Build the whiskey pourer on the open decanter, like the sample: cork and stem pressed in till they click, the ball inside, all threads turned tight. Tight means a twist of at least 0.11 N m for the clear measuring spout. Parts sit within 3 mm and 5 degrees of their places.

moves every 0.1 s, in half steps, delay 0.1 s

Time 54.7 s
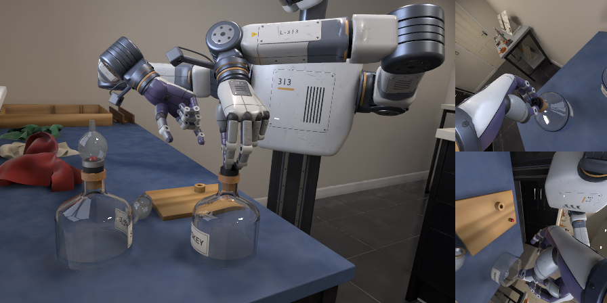C514 R476539424540566436576515563044t515506624i515587625m506544574r490540566l479539559e410512510 L500538385501600496469504595014t515468624i525438625m505440625r490457555l478458551e573484399

Lt500499500i499500500m500501500
L502500499t500502500i500498500m500498500
R500500500 L502496499t500503500i501496500m500496500
R498496504 L501480502500502500500t500509500i501489500m500488500r500501502l500501501
R492492509501500502500 L501464507500506500500t500512500i500488500m500487500r501504503l500500503
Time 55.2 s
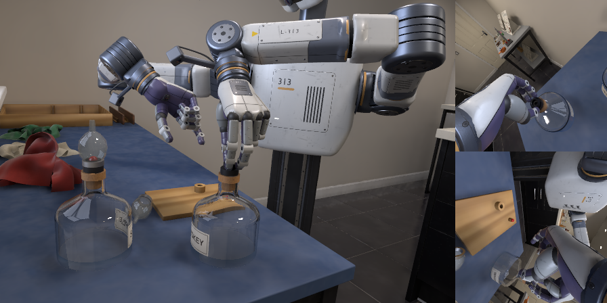C514 R476539424540566436576515563044t515506624i515587625m506544574r490540566l479539559e410512510 L500538385501600496469504595021t515472624i525435625m505437625r490457555l478458551e573484398

R478478524505502504500 L500474536502520499500t500509500i499492500m501491500r500501505l500501503
R464468535509502505500 L499498567502538499500t500504500r500501504l501502506e516470505
R459472535512502506500 L500522594503550498500r500500507e516468508
R461486525512500506500 L501534608504552499500r500501505l500500503e509480505
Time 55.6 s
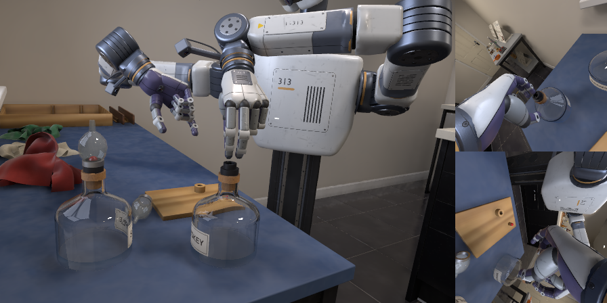C514 R470534429537570439576514563044t515506624i515587625m506544574r490540566l479539559e410510515 L500535394501600496487504599041t515482624i524425625m506426625r490459561l478460556e576480399

R465498514515500506500 L501546616504552499500r500500504l500500502e498518494
R468502507513502507500 L500550614503550500500
R472506504512502506500 L498554608503548500500
R475506504512502506500 L498554602504546499500
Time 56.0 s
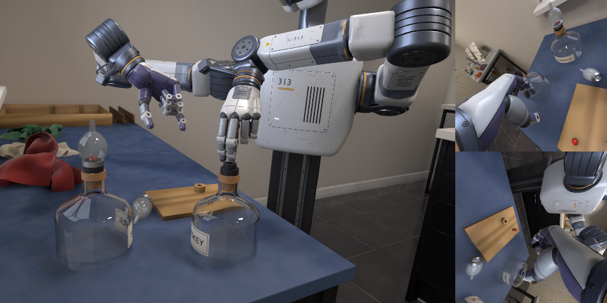C514 R463534432534576445577512563044t515506624i515587625m506544574r490540566l479539559e411510516 L500544417500600498523502597041t515482624i524425625m506426625r490460566l478461559e575480399

R478508502511500504500 L500554591504544499500e475540497
R483508498509502505500 L500552576503538500500e477560490
R489508499506502505500 L502550552503530500500e486572485
R493504498505500504500 L501544534503524500500e493570488
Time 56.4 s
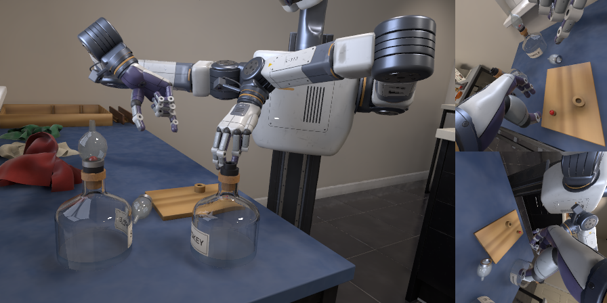C514 R459535432531581450577510563044t515506624i515587625m506544574r490540566l479539559e410510514 L500554435500600499550501587041t515482624i524425625m506426625r490460566l478461559e570488398

R497502500504500502500 L499526516501514502500e499542493
L499510506e500518497
hold
hold
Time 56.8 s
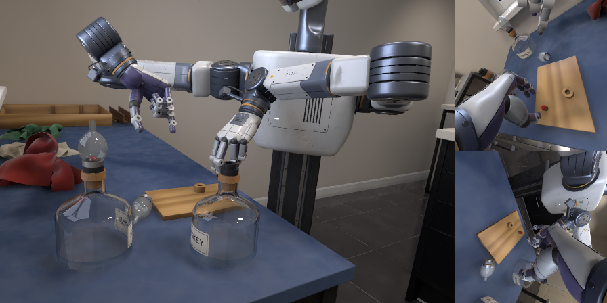C514 R458536432530583452577509564044t515506624i515587625m506544574r490540566l479539559e410510513 L500559438500600500557500582041t515482624i524425625m506426625r490460566l478461559e569498397

hold
L500518500t500488500i500511500m500511500e501532494
L502536499e501558492
Re500498500 L503546500t500497500i499501500m500501500l501500500e501572494
L503546500t500496499i499501500m500501500r500500498l501500499e502570499
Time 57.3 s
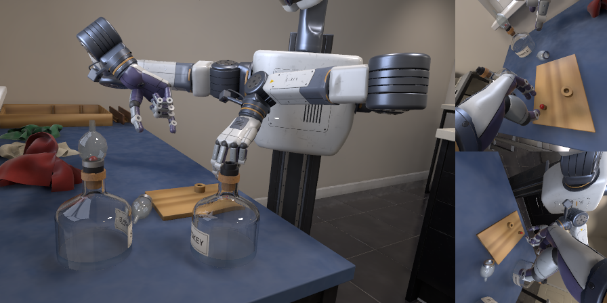C514 R458536432530583452577509564044t515506624i515587625m506544574r490540566l479539559e410510513 L500562438500600500557500582025t515473624i524433625m506434625r490460566l478461559e569504396

L501544502t500499500i500501500m500501500r500501500l501500500e504576499
L500534500t501496499i500505499m500504499r500500498l500500499e506562501
L501526502r500500498l500500498e506550501
L501516502t500499500i500502500m500502500r500500501l500500501e504534502
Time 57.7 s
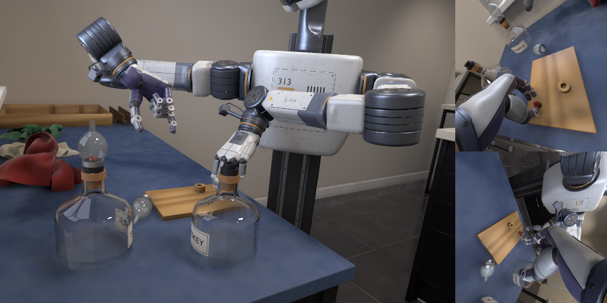C514 R458536432530583452577509563044t515506624i515587625m506544574r490540566l479539559e410511513 L500571438500600500557500582021t515471624i524435625m506435625r490460565l479461559e570518396

Lt500499500i500500501m500500501r500500501l500500501e502524503
L500502500t500498500r500499499l500500499
Lt500502500i500499500r500500501l500500501
Lt500498500i500502500m500502500r499500500l501500500
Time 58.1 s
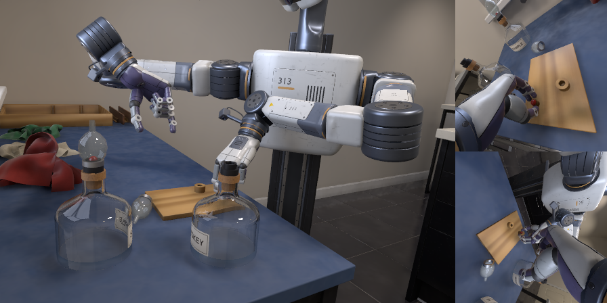C514 R459536432530583452577509564044t515506624i515587625m506544574r490540566l479539559e410510513 L500573438500600500557500582018t515469624i524436625m506436625r490460565l478461558e571522396

Lt500502501i500501500m499500500r500500502l500500502
Lt500497499i500502499m500502499r500499500l501500500
Lt500497500i500505500m500505500r500500501l500500501e501514502
Li500504500m500504500
Li500504501m500504501
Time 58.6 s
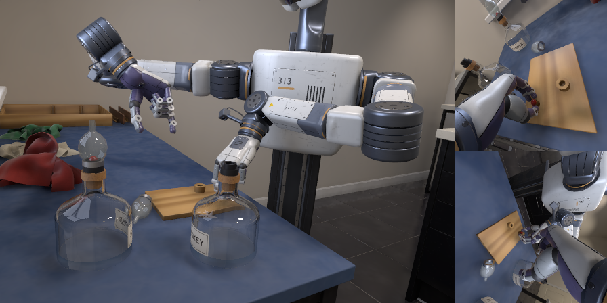C514 R458536432530583452577509564044t515506624i515587625m506544574r490540566l479539559e410510513 L500573438500600500557500582014t516467623i524439625m506438625r490459566l479461559e571523396

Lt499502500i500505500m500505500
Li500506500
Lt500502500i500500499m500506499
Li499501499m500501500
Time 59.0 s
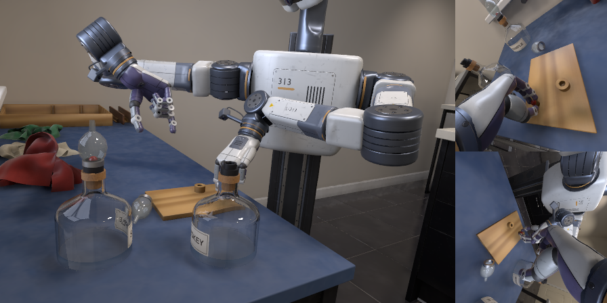C514 R458536432530583452577509564044t515506624i515587625m506544574r490540566l479539559e410510513 L500573438500600500557500582010t515468624i524443626m506444625r490460566l478461560e571524396

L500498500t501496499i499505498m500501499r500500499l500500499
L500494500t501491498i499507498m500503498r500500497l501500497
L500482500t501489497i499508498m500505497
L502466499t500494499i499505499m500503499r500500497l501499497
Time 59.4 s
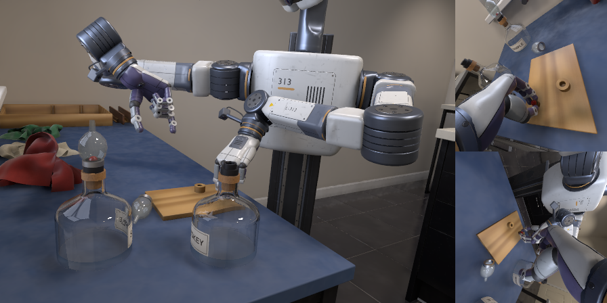C514 R458536432530583452577509564044t515506624i515587625m506544574r490540566l479539559e410510513 L500572438500600500557500582006t515467624i524445625m506446625r490460564l479461558e571524396

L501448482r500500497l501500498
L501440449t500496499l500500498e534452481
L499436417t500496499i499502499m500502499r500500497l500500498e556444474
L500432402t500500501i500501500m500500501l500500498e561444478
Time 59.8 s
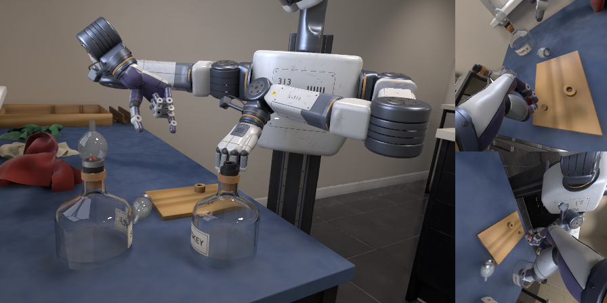C514 R458536433530583452577509564044t515506624i515587625m506544574r490540566l479539559e410510513 L500563434500600500557500582000t515461623i523449624m506449624r490460562l479460555e573519394

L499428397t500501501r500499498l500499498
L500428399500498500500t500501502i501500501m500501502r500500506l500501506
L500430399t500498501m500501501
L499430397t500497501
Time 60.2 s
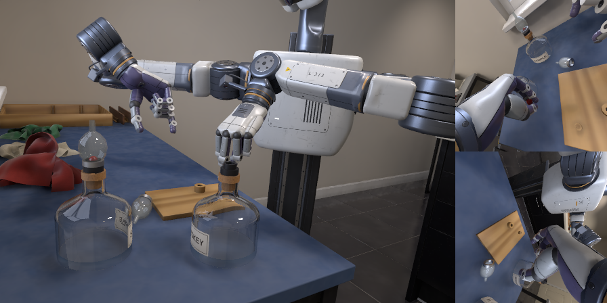C514 R459536432530583452577509564044t515506624i515587625m506544574r490540566l479539559e410510513 L500549413500600500557500582000t515462624i523450625m506449625r490460561l478460555e586509390

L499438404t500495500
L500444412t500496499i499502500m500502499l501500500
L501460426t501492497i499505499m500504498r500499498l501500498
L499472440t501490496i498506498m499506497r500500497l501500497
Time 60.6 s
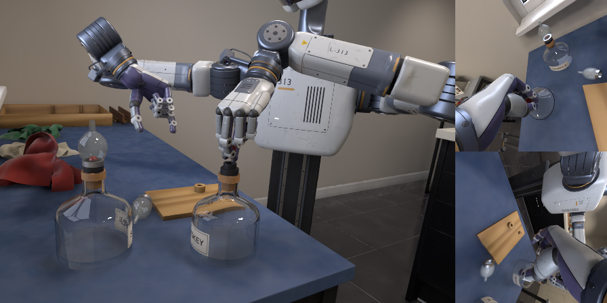C514 R459536432530583452577509564044t515506624i515587625m506544574r490540566l479539559e410510513 L500536394500600500556500583000t515459625i524449626m506449626r490460566l479461560e593504389

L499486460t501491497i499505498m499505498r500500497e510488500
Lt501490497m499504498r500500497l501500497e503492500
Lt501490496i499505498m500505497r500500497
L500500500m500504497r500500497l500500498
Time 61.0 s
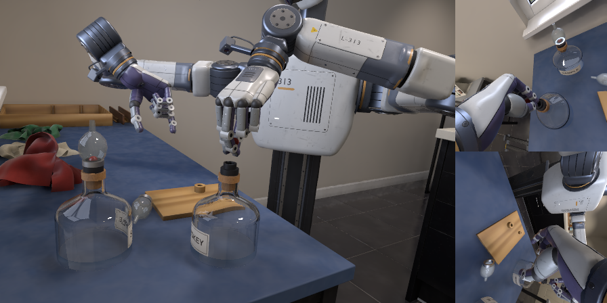C514 R458536432530583452577509564044t515506624i515587625m506544574r490540566l479539559e410510513 L500532385500600500556500583000t515458624i524450625m506451625r490460562l479461557e595502389

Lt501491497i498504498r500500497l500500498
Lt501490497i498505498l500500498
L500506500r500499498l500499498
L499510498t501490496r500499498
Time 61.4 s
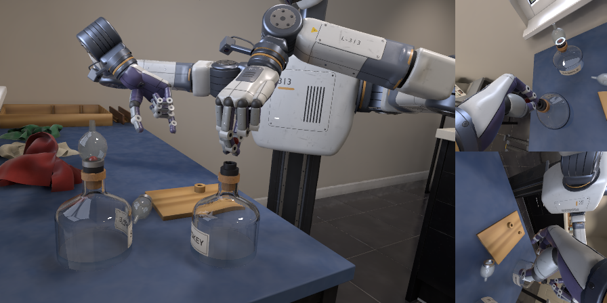C514 R459536432530583452577509564044t515506624i515587625m506544574r490540566l479539559e410510513 L500532385500600500556500583000t515457624i524450625m506450625r490460559l479461553e595502389

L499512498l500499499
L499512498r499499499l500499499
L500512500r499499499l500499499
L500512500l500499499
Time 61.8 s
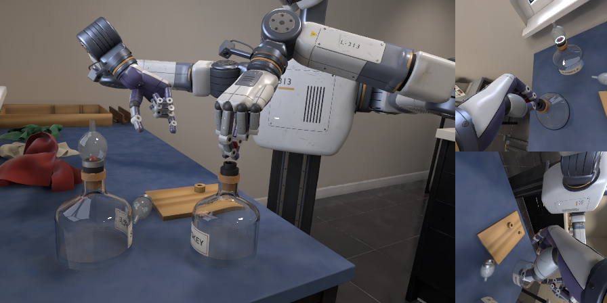C514 R458536432530583452577509564044t515506624i515587625m506544574r490540566l479539559e410510513 L500534385500600500556500583000t515457624i524450625m506450625r490459557l479460552e595503389

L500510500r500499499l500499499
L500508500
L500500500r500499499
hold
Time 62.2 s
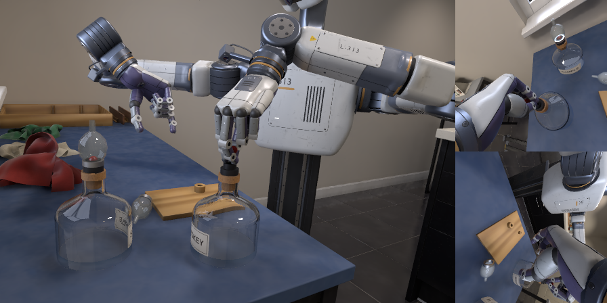C514 R459536433530583452577509564044t515506624i515587625m506544574r490540566l479539559e410510513 L500536385499600500556501583000t515457624i524450625m506450625r490458556l478458551e595504389

hold
Lr500499500
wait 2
Lt501491497
Lt501496498i499501499m500501499r500501502l500501501
Lt500505500i501491501m500493500r500501504l501501503
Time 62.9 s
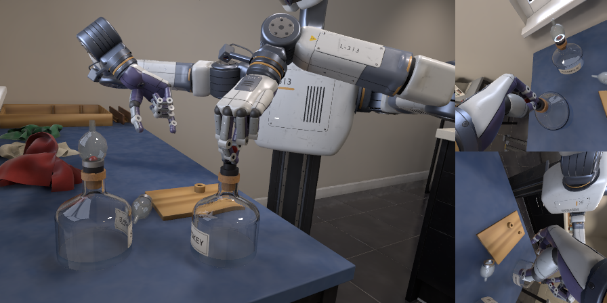C514 R458536432530583452577509564044t515506624i515587625m506544574r490540566l479539559e410510513 L500536385500600500556500583000t515457624i524450625m506450625r490457556l478458551e595504389

Lt500510500i500490500m500488500r500503507l501502507
Lt500511501i501487501m500489501r500502507l501501504
Li500491500r500501505
Li500496500r500500502l500500502
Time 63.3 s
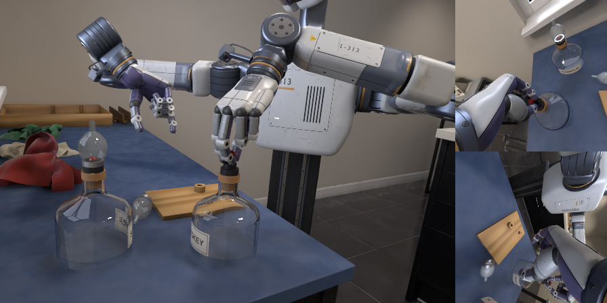C514 R459536432530583452577509564044t515506624i515587625m506544574r490540566l479539559e410510513 L500536385500600500556500583013t515467624i524439626m506439625r490460564l479460556e595504389

Lt500501500i500500499r500500502
Li500501500
Ll500500501
hold
